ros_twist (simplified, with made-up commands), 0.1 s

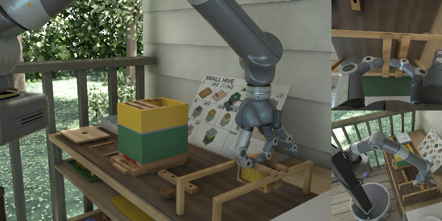R 308 -581 116, 3 -2 -100, 81 -58 4, 12, tips 0 -20 158, 30 123 158, 0 16 160, -30 122 159. Base. Camera -542 -611 445, 93 30 -23, 30 -95 0

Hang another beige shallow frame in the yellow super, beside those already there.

twist: {linear: {x: 0.000, y: 0.000, z: 0.000}, angular: {x: 0.00, y: 0.00, z: 0.00}}
gripper: {position: 0.000}
thumb: {thumb_x: 0.000, thumb_y: 0.000, thumb_z: 0.000}
index: {index_x: 0.000, index_y: -0.011, index_z: 0.013}
middle: {middle_x: 0.000, middle_y: 0.000, middle_z: 0.000}
ring: {ring_x: 0.000, ring_y: -0.032, ring_z: 0.021}
cmd_vel: {linear: {x: 0.000, y: 0.000}, angular: {z: 0.00}}
